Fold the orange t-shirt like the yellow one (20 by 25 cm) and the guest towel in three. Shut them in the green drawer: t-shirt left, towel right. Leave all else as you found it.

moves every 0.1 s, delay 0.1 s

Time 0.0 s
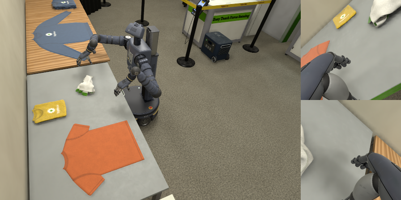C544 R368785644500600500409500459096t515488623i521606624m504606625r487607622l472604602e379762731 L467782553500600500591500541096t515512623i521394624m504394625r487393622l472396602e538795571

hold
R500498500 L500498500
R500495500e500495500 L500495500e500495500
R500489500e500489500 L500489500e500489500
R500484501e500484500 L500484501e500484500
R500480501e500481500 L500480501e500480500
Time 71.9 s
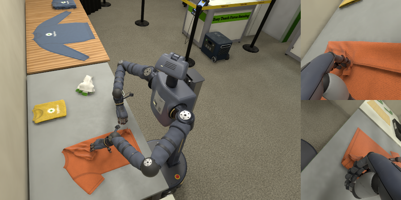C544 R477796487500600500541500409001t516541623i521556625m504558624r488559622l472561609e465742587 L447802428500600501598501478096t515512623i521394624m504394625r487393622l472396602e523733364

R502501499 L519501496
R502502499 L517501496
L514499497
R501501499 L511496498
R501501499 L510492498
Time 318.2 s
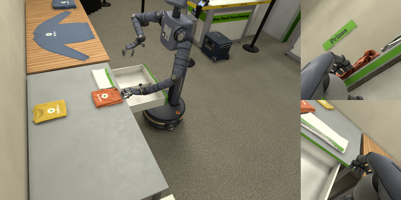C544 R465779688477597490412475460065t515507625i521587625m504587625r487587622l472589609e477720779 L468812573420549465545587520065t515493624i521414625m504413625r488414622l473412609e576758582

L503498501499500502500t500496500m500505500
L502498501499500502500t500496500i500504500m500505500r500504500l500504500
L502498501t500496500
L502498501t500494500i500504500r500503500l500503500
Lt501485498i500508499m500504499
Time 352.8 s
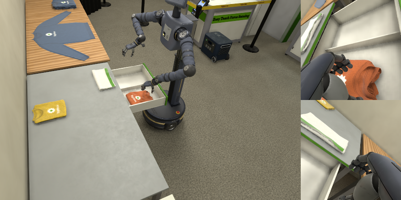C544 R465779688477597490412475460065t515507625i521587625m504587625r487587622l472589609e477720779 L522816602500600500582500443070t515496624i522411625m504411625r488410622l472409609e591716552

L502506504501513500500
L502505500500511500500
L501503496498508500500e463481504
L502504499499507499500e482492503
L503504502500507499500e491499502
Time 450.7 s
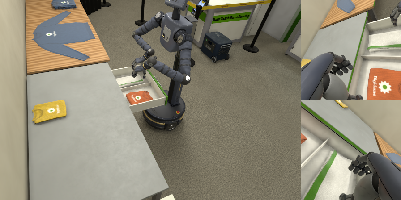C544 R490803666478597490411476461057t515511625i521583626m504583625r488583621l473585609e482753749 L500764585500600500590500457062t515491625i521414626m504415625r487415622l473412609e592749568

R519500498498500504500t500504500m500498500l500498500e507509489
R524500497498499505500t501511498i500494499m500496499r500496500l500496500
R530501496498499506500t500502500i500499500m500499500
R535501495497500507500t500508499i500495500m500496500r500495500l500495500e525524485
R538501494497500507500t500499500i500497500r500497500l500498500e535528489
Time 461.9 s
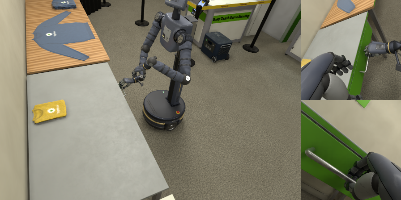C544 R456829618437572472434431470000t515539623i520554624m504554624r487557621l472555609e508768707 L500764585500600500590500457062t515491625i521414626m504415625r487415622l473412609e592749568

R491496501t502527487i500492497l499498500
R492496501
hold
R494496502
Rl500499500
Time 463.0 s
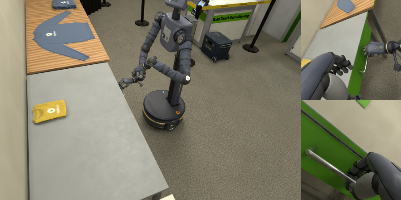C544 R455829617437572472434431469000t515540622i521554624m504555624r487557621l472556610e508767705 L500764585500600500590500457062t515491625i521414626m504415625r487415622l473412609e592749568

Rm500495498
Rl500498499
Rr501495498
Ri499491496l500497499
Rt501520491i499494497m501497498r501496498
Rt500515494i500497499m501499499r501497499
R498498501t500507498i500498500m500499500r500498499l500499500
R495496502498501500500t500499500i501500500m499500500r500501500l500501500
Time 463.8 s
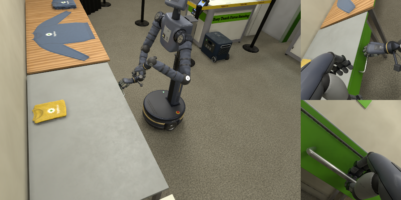C544 R455829617437572472435431468001t515540623i521555624m504555624r488558621l471555609e508767705 L500764585500600500590500457062t515491625i521414626m504415625r487415622l473412609e592749568

R494496502497502500500t500499500i500501500m499502500r500502500l500502500
Rt500500499i500503500r500503500
Ri500502500r500501500l500502500
R499499501500500500500
R500499501t499501499i500502500m500503500r500502500l500504500
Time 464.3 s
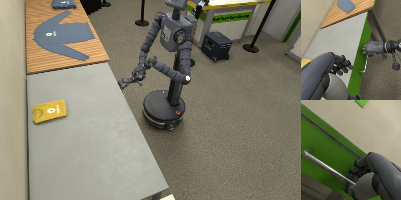C544 R454829617437572471434430471009t516533624i521557624m503557625r488560621l472558609e508767705 L500764585500600500590500457062t515491625i521414626m504415625r487415622l473412609e592749568

Rt499502498
R501499501
Rt498503498i500501500m500502500l500502500
Rt498499500i500504501m500505500r500503501l500507500
Rt499498501i500504501l500505500
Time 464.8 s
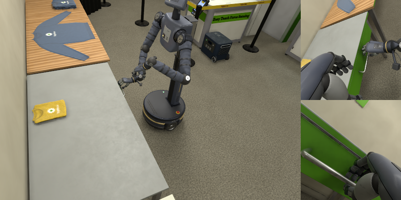C544 R454828618437572472434430471013t515532622i521559624m503561625r488562621l472562609e508767706 L500764585500600500590500457062t515491625i521414626m504415625r487415622l473412609e592749568

R503498501t499494502i500506501m501506501r500505501l500506500
R505496503t500496501i500503500m501502500r500502500l500502500
R510490505t501495501i500505500m500504500r500504500l500504500
R518481508t501500500i500501500m500501500r500501500l501500500
R520477511500500499500t501496500i500506500m500505500r500505500l500505500
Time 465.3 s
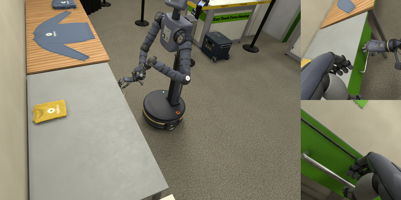C544 R457825619437572472434431471026t515526624i521567625m504568625r488568622l472570609e507768709 L500764585500600500590500457062t515491625i521414626m504415625r487415622l473412609e592749568

R516480513501500498500t500499500i500501500m500501500r500501500l500501500
R510484513501500498500t500494500i500506500m500506500r500506500l500506500
R507486513502500497500t500499500i500502500m500501500r500502500l500501500
R506487515502500496500t500493500i500507500m500507500r500507500l500507500
R506488516502500495500t500499500i500502500m500502500r500502500l500501500e493499520
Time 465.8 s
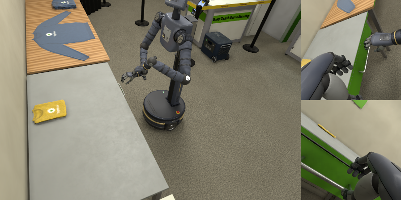C544 R464816626440575473431434469035t515522624i521572625m504572625r487573622l473575609e505771723 L500764585500600500590500457062t515491625i521414626m504415625r487415622l473412609e592749568

R505488517502501495500t500492500i500507500m500507500r500507500l500507500
R505488517502501496500t500499500i500501500m500501500r500501500l500502500
R505488517502500496500t500492500i500507500m500506500r500507500l500506500
R506488517501500496500t500499500i500501500m500501500r500501500l500502500
R506487518501500496500t500493500i500507500m500507500r500507500l500504500
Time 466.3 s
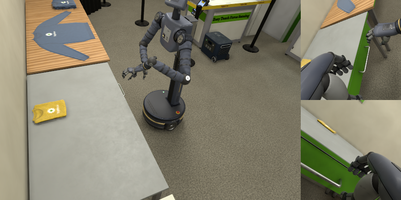C544 R467809635446581476426441468051t515514624i521580625m504580625r487581622l473583609e503770733 L500764585500600500590500457062t515491625i521414626m504415625r487415622l473412609e592749568

R506487518502500497500t500499500i499500500m500501500r500501500l500503500
R506487518502500497500t500492500i500507500m500507500r500507500l500505500
R506488519502500497500t500498500i500501500m500501500r500501500l500504500e495495518
R506488521501500496500t500493500i500507500m500507500r500507500l500505499
R505488521501500496500t501498500i500501500m500501500r500501500l500502499
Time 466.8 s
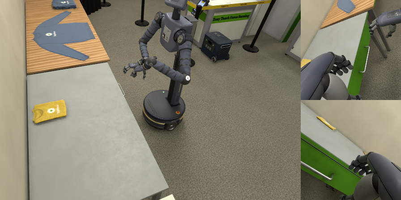C544 R471803645451585479422447466062t514508624i521585626m504585625r487586622l472589609e501769743 L500764585500600500590500457062t515491625i521414626m504415625r487415622l473412609e592749568

R505488521502500497500t501493500i500507500m500507500r500507500l500505498
R505488522502500497500t500498500i500502500m500501500r500501500l500502499
R505488522502500497500t500493500i500507500m500507500r500507500l499507497
R504489522501500497500t500497500i500502500m500502500r500501500l499503499
R503491520501500497500t500494500i500506500m500506500r500506500l499506498e496492517
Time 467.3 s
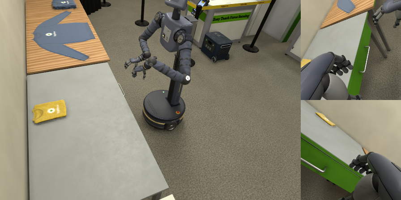C544 R474796657457588481419453465078t515500625i521593626m504593625r487594622l473592608e500766754 L500764585500600500590500457062t515491625i521414626m504415625r487415622l473412609e592749568

R503492518501501497500t500499500i500502500m500502500r500502500
R502493514501500498500t500497500i500504500m500504500r500504500l500505498
R502495511501500498500t500498500
R501497507
hold
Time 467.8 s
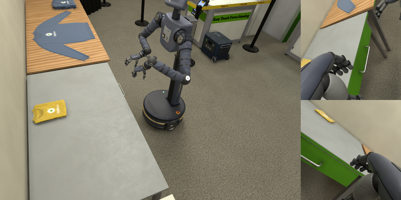C544 R475793665461590482417457464088t515495625i521599626m504598625r487598622l473598606e499762762 L500764585500600500590500457062t515491625i521414626m504415625r487415622l473412609e592749568

R500499501
hold
hold
hold
hold
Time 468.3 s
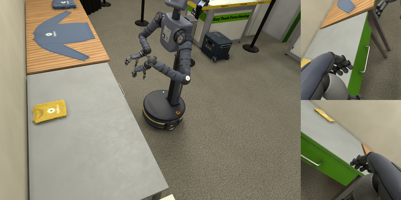C544 R475793665461590482417457464088t515495625i521599626m504598625r487598622l473599605e499762763 L500764585500600500590500457062t515491625i521414626m504415625r487415622l473412609e592749568

hold
hold
hold
hold
hold
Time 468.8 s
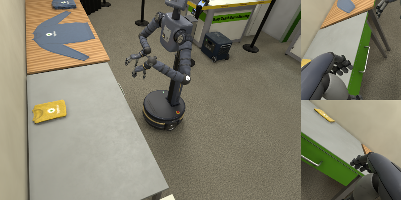C544 R475793665461590482417457464088t515495625i521599626m504598625r487598622l473599605e499762763 L500764585500600500590500457062t515491625i521414626m504415625r487415622l473412609e592749568

done
